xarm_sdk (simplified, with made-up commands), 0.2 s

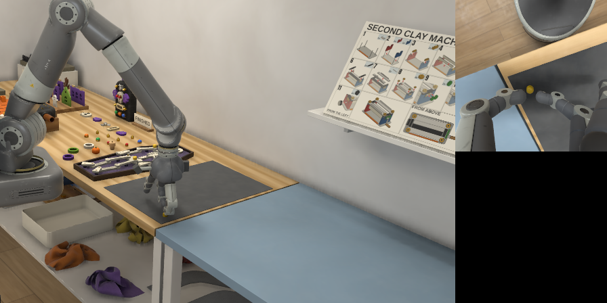R 421 -233 23, 0 0 -100, 19 98 0, 16, tips 0 -21 158, 30 124 157, 0 19 160, -30 125 157. Base. Camera -275 -1666 786, 50 80 -34, 86 -51 7
arm.set_servo_cartesian([421.5, -233.2, 22.5, -180.0, -0.1, 169.0])
arm.set_gripper_position(92)
arm.move_thumb(0.0, -21.1, 157.9)
arm.move_index(30.3, 124.3, 156.8)
arm.move_middle(0.0, 18.7, 160.0)
arm.move_ring(-30.3, 124.5, 156.9)
base.move(0.0, 0.0, 0.0)

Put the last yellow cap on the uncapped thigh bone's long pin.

arm.set_servo_cartesian([421.1, -234.8, 11.6, -179.9, 0.1, 169.0])
arm.set_gripper_position(93)
arm.move_thumb(0.0, -21.2, 157.9)
arm.move_index(30.3, 124.6, 156.6)
arm.move_middle(0.0, 18.9, 160.7)
arm.move_ring(-30.3, 124.7, 156.7)
